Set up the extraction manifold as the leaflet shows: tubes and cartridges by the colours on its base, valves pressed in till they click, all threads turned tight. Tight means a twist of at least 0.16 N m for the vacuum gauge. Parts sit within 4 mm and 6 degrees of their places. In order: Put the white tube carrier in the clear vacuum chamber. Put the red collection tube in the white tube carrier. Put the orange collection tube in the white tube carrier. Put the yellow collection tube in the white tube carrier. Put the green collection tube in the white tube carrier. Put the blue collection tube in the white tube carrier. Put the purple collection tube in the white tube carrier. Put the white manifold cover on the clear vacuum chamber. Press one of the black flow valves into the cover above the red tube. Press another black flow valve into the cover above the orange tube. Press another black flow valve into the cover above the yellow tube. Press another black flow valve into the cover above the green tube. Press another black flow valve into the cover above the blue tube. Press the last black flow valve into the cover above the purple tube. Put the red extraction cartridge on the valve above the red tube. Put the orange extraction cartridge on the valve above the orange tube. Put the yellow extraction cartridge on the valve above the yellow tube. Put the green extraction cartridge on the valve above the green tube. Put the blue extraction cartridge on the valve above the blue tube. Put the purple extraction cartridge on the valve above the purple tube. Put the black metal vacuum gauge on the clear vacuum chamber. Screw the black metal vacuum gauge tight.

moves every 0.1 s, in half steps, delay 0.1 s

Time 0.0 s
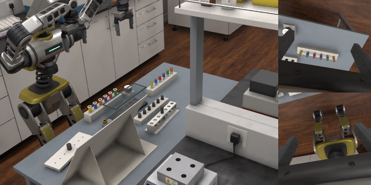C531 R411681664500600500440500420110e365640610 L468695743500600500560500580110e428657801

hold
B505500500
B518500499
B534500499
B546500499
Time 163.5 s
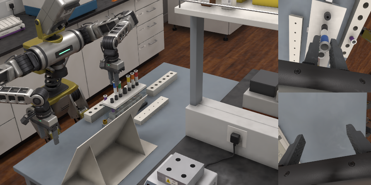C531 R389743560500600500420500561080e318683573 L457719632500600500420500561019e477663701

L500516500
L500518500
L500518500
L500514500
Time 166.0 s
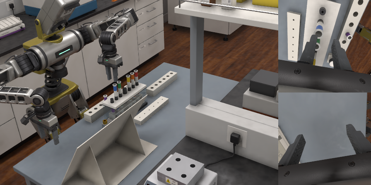C531 R389743560500600500420500561080e318683573 L454714636500600500420500561029e477660705

L453546575
L457570570e516514535
L461590559e516524520
L471598544e515534506
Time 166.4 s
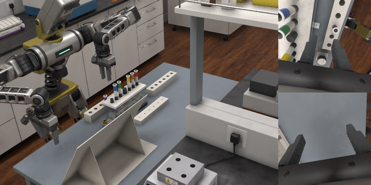C531 R389743560500600500420500561080e318683573 L444723651500600500420500561029e480662714

L480594530e514538495
L490578516
L496554507
L500532502
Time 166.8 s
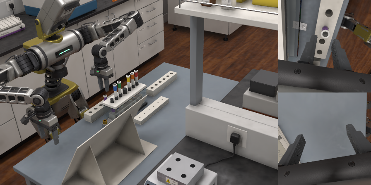C531 R389743560500600500420500561080e318683573 L440742658500600500420500561029e483669713

L500514500
hold
hold
L500518500
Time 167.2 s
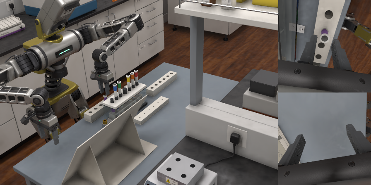C531 R389743560500600500420500561080e318683573 L440747659500600500420500561029e483671712

L500534500
L500540500
L500532500
L500518500
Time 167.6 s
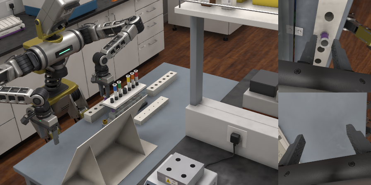C531 R389743560500600500420500561080e318683573 L440752659500600500420500561029e484675711

L500506500
hold
L500500500500500500483
hold
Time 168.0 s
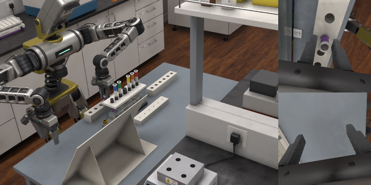C531 R389743560500600500420500561080e318683573 L440755659500600500420500561029e484676710

hold
hold
L500498500
L500484500500500500490
L500466500
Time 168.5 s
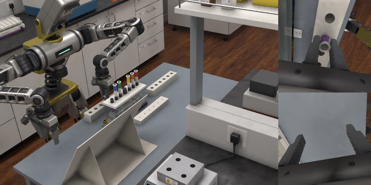C531 R389743560500600500420500561080e318683573 L440755659500600500420500560020e484676710

L500446500
L499432498e493462513
L494426482e486456499
L491424461
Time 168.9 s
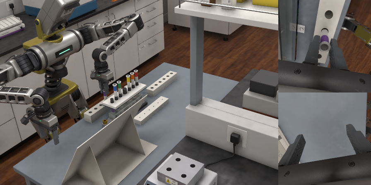C531 R389743560500600500420500561080e318683573 L440744658500600500420500561019e483670713

L491426436
L495430419
L509438412
L525444413
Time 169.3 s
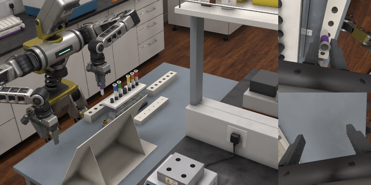C531 R389743560500600500420500561080e318683573 L438728646500600500420500560019e478663705

L545456422
L557468433
L553482451
L542494469498498500500
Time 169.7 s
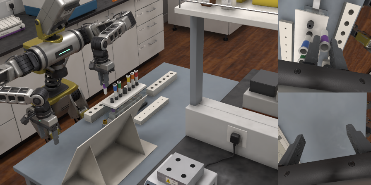C531 R389743560500600500420500561080e318683573 L446718629499600501420499561019e474662696

L524506485
L509512496
hold
hold
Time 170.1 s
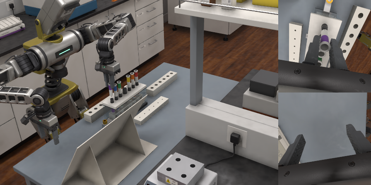C531 R389743560500600500420500561080e318683573 L452719625500600500420500560019e473664694

L500500500
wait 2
L500502500
L500504500
L500510500
L500512500
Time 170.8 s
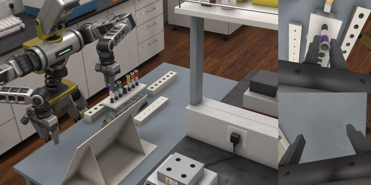C531 R389743560500600500420500561080e318683573 L452719625500600500420500560019e473664694

L500516500
L500518500
L500518500
L500514500
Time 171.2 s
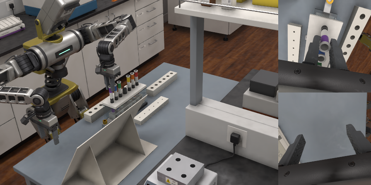C531 R389743560500600500420500561080e318683573 L452722625500600500420500560019e474666694

hold
hold
hold
L500500500
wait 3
L500500500500500500510
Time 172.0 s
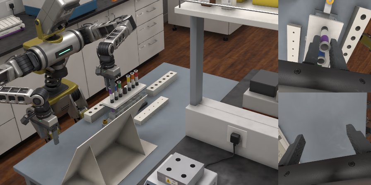C531 R389743560500600500420500561080e318683573 L452723625500600500420500560019e474666694

hold
hold
hold
L500498500
L500492500
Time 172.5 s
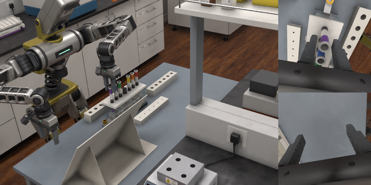C531 R389743560500600500420500561080e318683573 L452723625500600500420500560029e474666694

L500482500
L500470500
L503464505500498500500
L506464520500490500500
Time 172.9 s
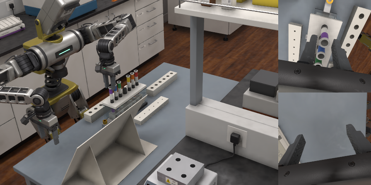C531 R389743560500600500420500561080e318683573 L452719625500600500420500560029e474665694

L508468537500482500500
L512474554500472500500
L515482565500464500500
L518490570502462500500
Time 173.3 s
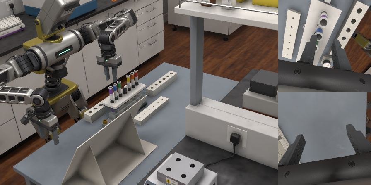C531 R389743560500600500420500561080e318683573 L454712634500600499411500546029e476661702

L518496570502462500500
L516502570500462500500
L516508570500462500529
L516516570502464500500e510500570
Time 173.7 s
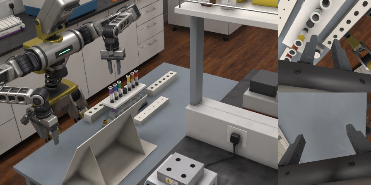C531 R389743560500600500420500561080e318683573 L458712649500600499402500519029e480659717

L516526570502464500500e508504570
L516536570502462500500e508512572
L518544570500462500500
L519550568500464500500
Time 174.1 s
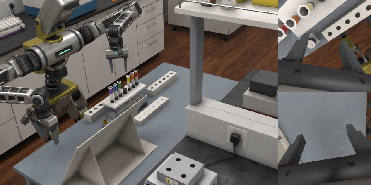C531 R389743560500600500420500561080e318683573 L461718664500600500400500491058e482661732

L516558570502464500500
L516564570502462500500
L516570570500462500500
L517574568500464500500
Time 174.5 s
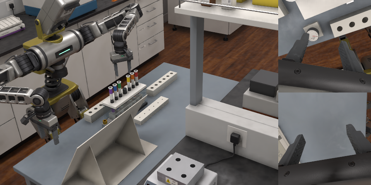C531 R389743560500600500420500561080e318683573 L465731679500600500407500464058e482668747

L515576559500470500500
L509576541500478500500
L505568524500488500500e497524514
L502550511
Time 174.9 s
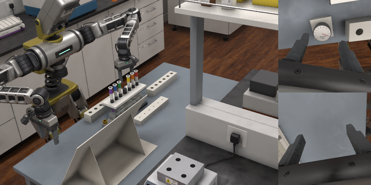C531 R389743560500600500420500561080e318683573 L468748690499600499416499446058e481678760

L501530502500498498500
hold
L500502500500500500500
hold
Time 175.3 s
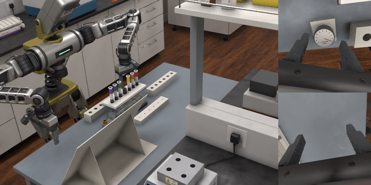C531 R389743560500600500420500561080e318683573 L468753691500600499417500445058e481680760

hold
L502516500
L502534500
L500538500
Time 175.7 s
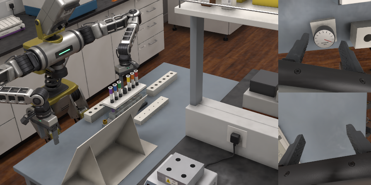C531 R389743560500600500420500561080e318683573 L468755691500600499417500445058e481681760

L500530500
L500516500
L500506500
hold
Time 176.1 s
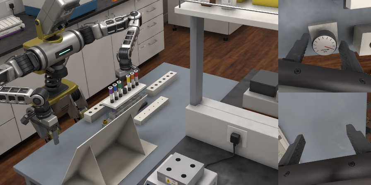C531 R389743560500600500420500561080e318683573 L468761691500600499417500445058e482683758

L500500500500500500475
hold
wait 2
L500498500
L500488500
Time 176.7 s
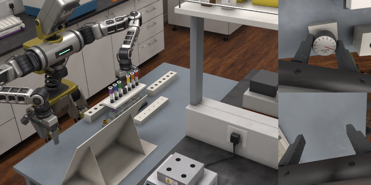C531 R389743560500600500420500561080e318683573 L468761691500600499417500445043e482683758

L500476500
L500462500
L500450498
L496444493
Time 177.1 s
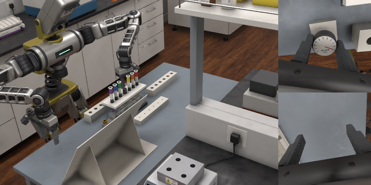C531 R389743560500600500420500561080e318683573 L468755691500600499417500445043e481681760

L487442485502502500500e501468486
L472448469502506500500
L460454453500508500500
L447462436500510500500
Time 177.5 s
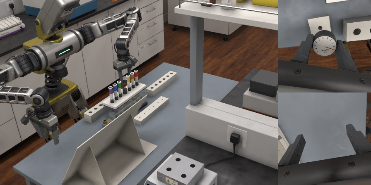C531 R389743560500600500420500561080e318683573 L465744688500600500416500447043e481676757

L437470421500514500500
L433478412500514502500e505462376
L434482406500514502500e495464375
L438486405498514500500
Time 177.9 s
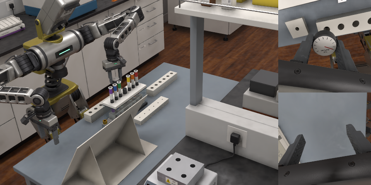C531 R389743560500600500420500561080e318683573 L452738672500600500411500455043e484668735

L441490404498514500500
L446490399498514501500
L453492394500514502500
L464496391500514500500
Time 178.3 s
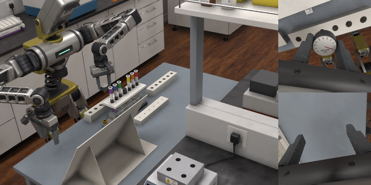C531 R389743560500600500420500561080e318683573 L440735651500600500407500464043e480664709

L477498390498514500500
L497502390498514500500
L517504395498514500500
L531510415498512500500
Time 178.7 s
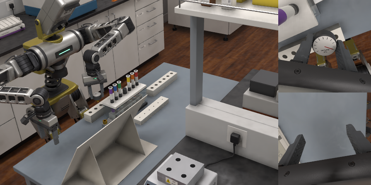C531 R389743560500600500420500561080e318683573 L435735625500600501403500475043e469669685

L538514437498510500500
L536518461
L525522479498504500500
L514524491
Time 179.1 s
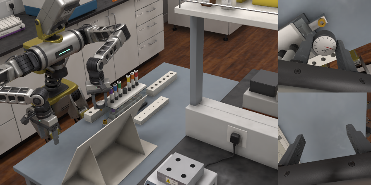C531 R389743560500600500420500561080e318683573 L441738613499600500402499481043e466674680

L507522498
L502514500
hold
L502500500
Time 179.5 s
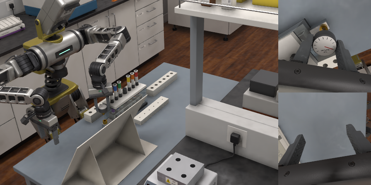C531 R389743560500600500420500561080e318683573 L442742612499600500402499482043e466676679

hold
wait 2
L502500500
L502504500
L502516500
